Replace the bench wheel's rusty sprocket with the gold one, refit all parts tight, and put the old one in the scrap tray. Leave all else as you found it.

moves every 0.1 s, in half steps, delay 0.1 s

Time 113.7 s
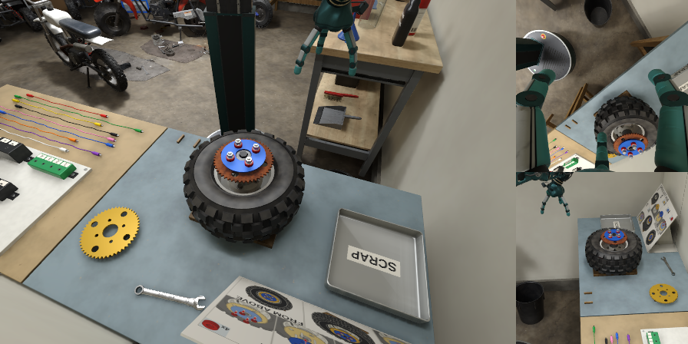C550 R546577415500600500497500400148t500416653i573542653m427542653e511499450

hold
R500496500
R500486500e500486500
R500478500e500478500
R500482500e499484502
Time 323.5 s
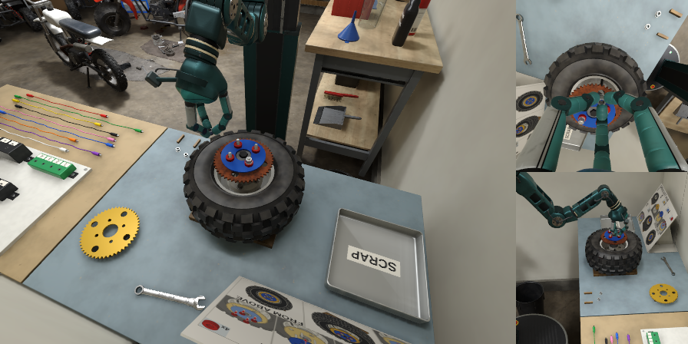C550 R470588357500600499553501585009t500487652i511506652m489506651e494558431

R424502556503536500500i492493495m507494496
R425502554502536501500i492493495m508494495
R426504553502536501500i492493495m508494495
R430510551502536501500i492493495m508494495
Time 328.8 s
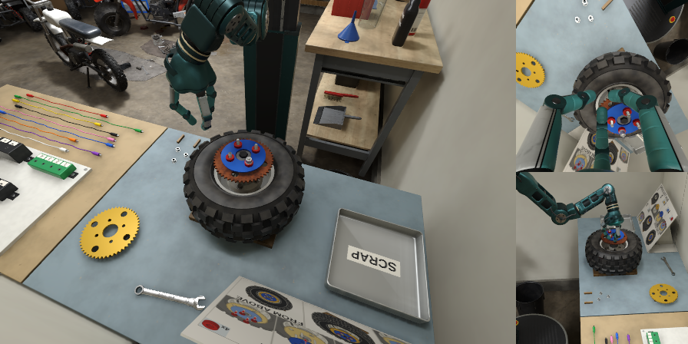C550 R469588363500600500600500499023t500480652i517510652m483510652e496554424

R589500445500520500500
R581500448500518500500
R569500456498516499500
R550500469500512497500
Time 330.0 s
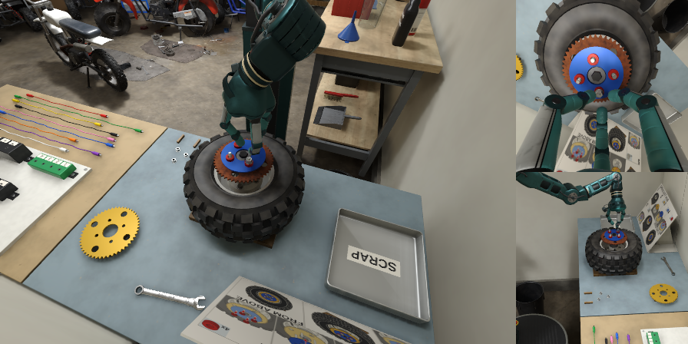C550 R496589346500600500598500478023t500480652i517510652m483510652e509538408

hold
B502500500
B507500500
B510500500
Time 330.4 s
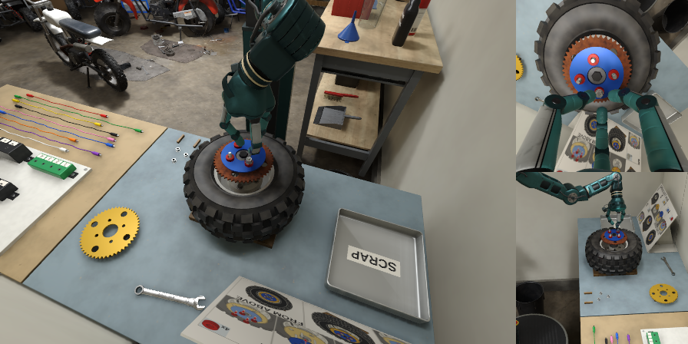C550 R496589346500600500598500478023t500480652i517510652m483510652e509538407

hold
hold
hold
hold
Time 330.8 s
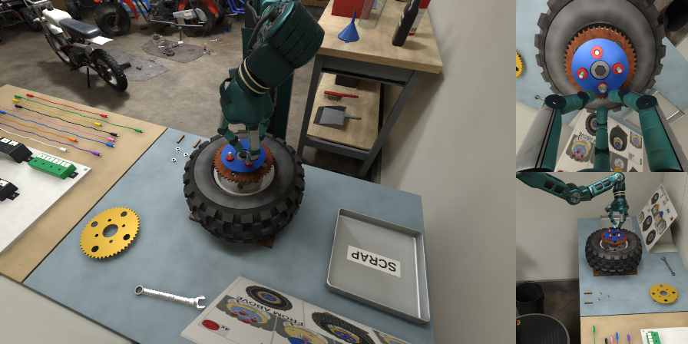C550 R495589342500600501598500478023t500480652i517510652m483510652e508538405

hold
hold
hold
hold
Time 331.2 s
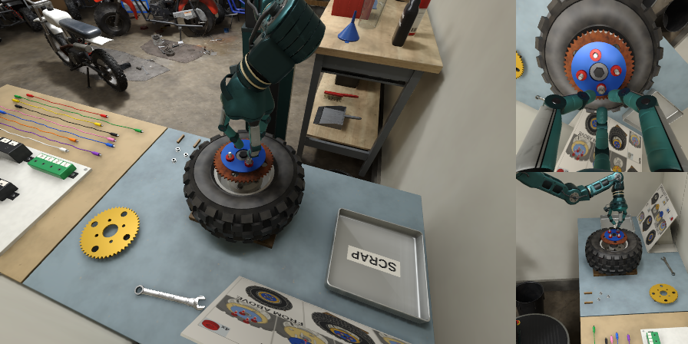C550 R495589344500600500598500478023t500480652i517510652m483510652e508538405

hold
hold
hold
hold
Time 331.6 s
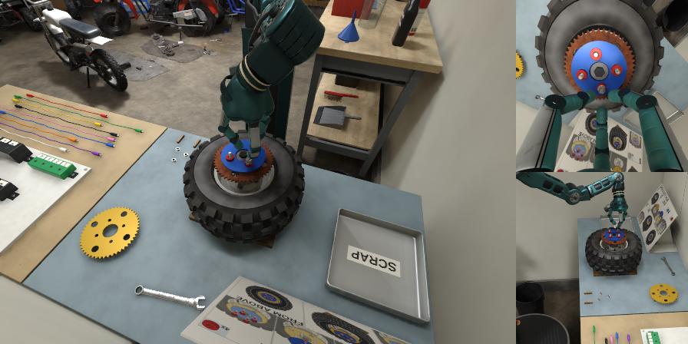C550 R495589343500600500598500478023t500480652i517510652m483510652e508538405

R500512497
R500522500500498500500
R500530500500496500500
R502534501500496500500
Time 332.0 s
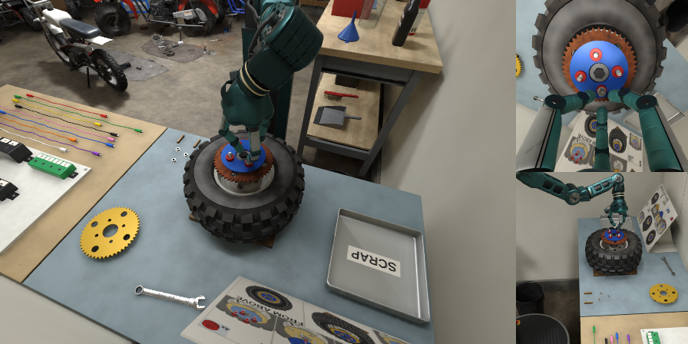C550 R495592343500600500598500479023t500480652i517510652m483510652e508538405

R502528501
R499520502500498500500
R498510499
R500506500
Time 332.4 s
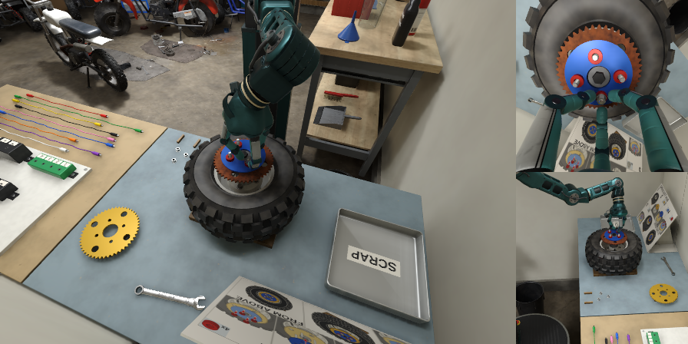C550 R495598344500600501598500481023t500480652i517510652m483510652e508539406

hold
hold
hold
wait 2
R498500499500496500500t500504500i497498500m503498500
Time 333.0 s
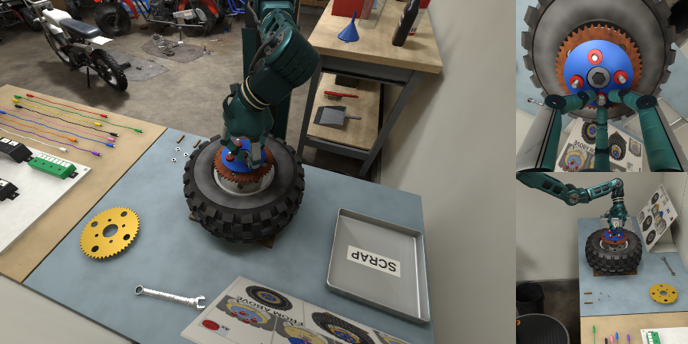C550 R495598344500600501598500481023t500480652i517510652m483510652e508539406

hold
R498500499500496500500t500504500i496498500m503498500
R500500500500496500500t500504500i496498500m504498500
R500502500500496500500t500504500i496498500
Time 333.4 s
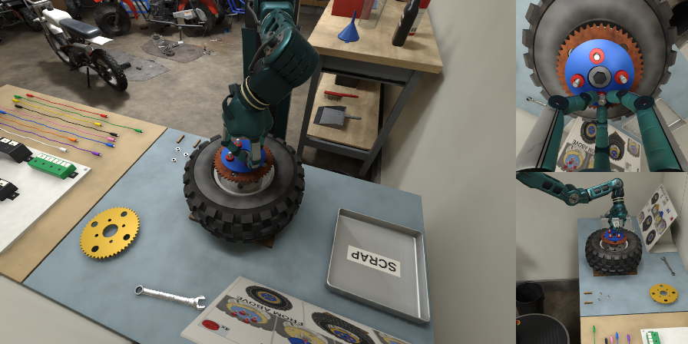C550 R495598343500600501599500484016t500484652i514508652m485509652e508539406

R500502500500494500500t500504500i496498500m504498500
R502500501500486500500t500499500i498499500m504498500
R502500501500474500500t500506497i492495495m508495495
R500502500500444500500t500513493i484490489m517490489
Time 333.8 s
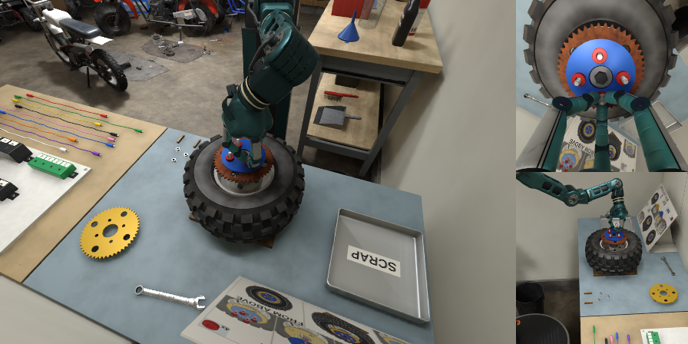C550 R495598343500600500599500490011t500486653i512507653m488507653e508541407

R500502500500412500500t500517491i481489487m520489486
R500500503498398499500t500514493i484491490m516491490
R500500503498396499500t500515492i482489488m518490488
R499500502500396500500t500517490i480488486m520488486
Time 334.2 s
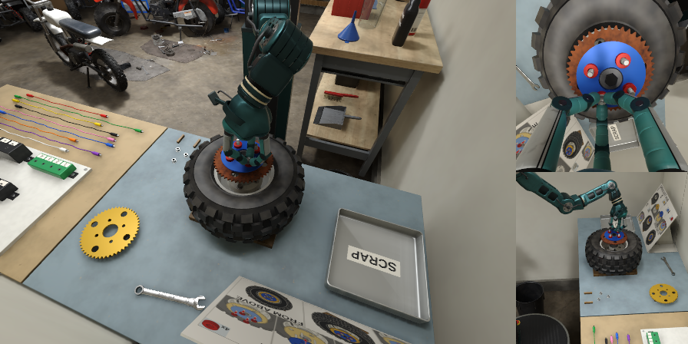C550 R495598343500600501589499546008t500488652i510506651m489506651e507550416

R500500500500400500500t500518489m521488485
R500498500498424499500t500518490i480488486
R500498503498452499500i479488485
R500500500498472499500
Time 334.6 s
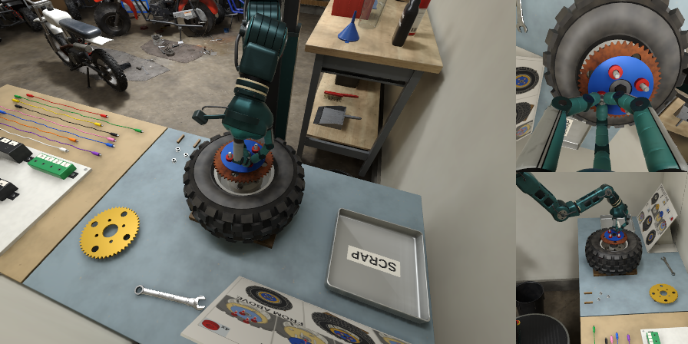C550 R495598343500600501537499593007t500488651i510506651m490506651e503556423

R500500500498486499500t500512494i486491491m514491491
R502498501500494500500i486491491m514491491
Ri486491491m514491491
Rt500514492i485490490m515490490
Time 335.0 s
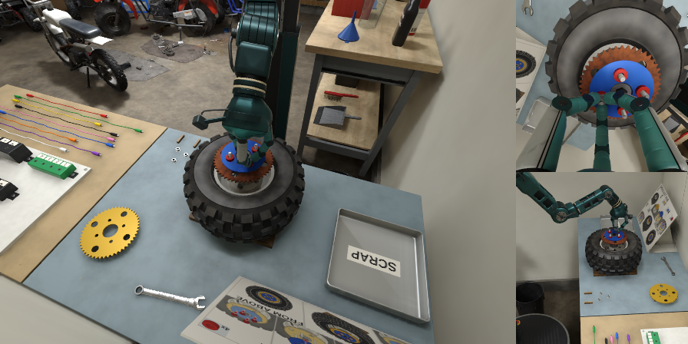C550 R495598343500600500524500597008t500488652i510506651m489506651e502556425

Rt500513493i486491491m514491491
Ri486491491m514491491
Ri486491491m514491491
hold
R500498503
hold
Ri485490490m515490490
Rt500515491i483489488m517489488
Rt500514492i485490490m515490490
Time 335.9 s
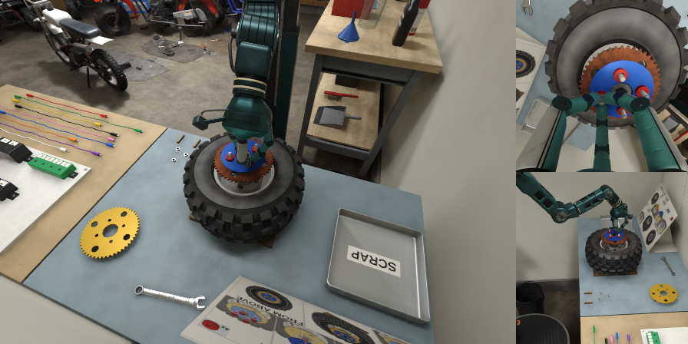C550 R495598343500600500524500597008t500488652i510506651m489506651e502556425

R502498501500502500500t500507497i492495496m508495496
R502498501500506500500t500500501i500500501m500500501
R500498503500514500500t500499500i501500500m499500500
R502498501500526500500t500499499i501501499m499501499
R502500501500550500500t500499499i502501499m498501499
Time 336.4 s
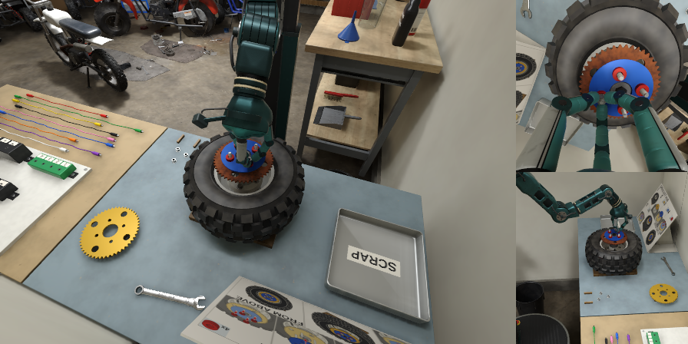C550 R495598343500600500529500596011t500486653i511507652m488507653e502556424

R502500501500580500500t500498499
R502500501500600500500t500497499i503502500m497502500
R500500500500606500500t500497499
R501500498502606501500
